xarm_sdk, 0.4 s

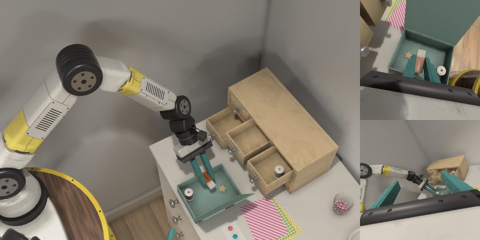R 451 -337 1242, 62 77 -18, 69 -64 -34, 110. L 634 -50 878, 7 -62 -78, -99 -11 0, 21. Camera 304 -673 2350, 20 49 -85, 89 -46 -5
right.set_servo_cartesian([451.0, -336.9, 1242.4, -117.5, -67.7, -13.2])
right.set_gripper_position(850)
left.set_servo_cartesian([633.8, -49.6, 877.9, -180.0, -38.4, -83.5])
left.set_gripper_position(162)

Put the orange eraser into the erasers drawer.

right.set_servo_cartesian([451.1, -336.9, 1242.4, -117.7, -67.8, -13.1])
left.set_servo_cartesian([644.8, -15.6, 912.0, -179.5, -38.8, -66.8])
left.set_gripper_position(102)
